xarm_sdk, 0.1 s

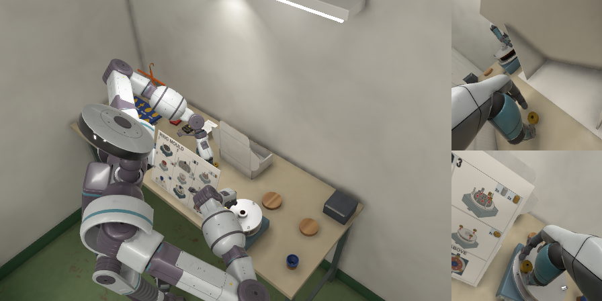R 402 126 937, 0 2 -100, 77 64 1, 8, tips 4 37 154, 40 77 155, 9 55 88. L 315 476 845, 0 0 -100, -42 91 0, 25, tips 21 -26 153, 22 -89 155, 9 -54 93. Base. Camera 388 -939 2440, 2 69 -72, 100 -7 -4
right.set_servo_cartesian([401.8, 126.1, 937.5, 179.3, -0.6, 129.8])
right.set_gripper_position(59)
right.move_thumb(4.0, 37.2, 153.7)
right.move_index(40.3, 77.2, 155.4)
right.move_middle(8.9, 54.5, 88.3)
left.set_servo_cartesian([315.5, 476.4, 845.3, 179.9, -0.1, -155.0])
left.set_gripper_position(179)
left.move_thumb(21.1, -26.4, 153.2)
left.move_index(22.1, -89.5, 155.0)
left.move_middle(8.9, -54.3, 93.2)
base.move(0.0, 0.0, 0.0)

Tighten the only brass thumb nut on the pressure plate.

right.set_servo_cartesian([401.9, 126.2, 937.5, 179.3, -0.6, 129.7])
right.set_gripper_position(0)
right.move_thumb(8.0, 48.2, 152.7)
right.move_index(38.3, 67.2, 153.4)
right.move_middle(8.9, 54.5, 87.5)
left.set_gripper_position(180)
left.move_thumb(21.2, -26.7, 153.2)
left.move_index(22.0, -89.6, 154.9)
left.move_middle(8.8, -53.8, 93.1)
base.move(-0.1, 0.0, 0.0)
